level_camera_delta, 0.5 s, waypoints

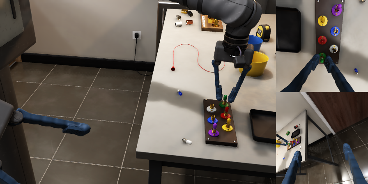R -108 375 370, 79 60 11, -19 42 -89, 124. L 263 499 786, 0 100 0, -96 0 29, 16. Camera 547, 1 53 85, 100 -1 0

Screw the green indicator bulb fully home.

L500500500500493500484
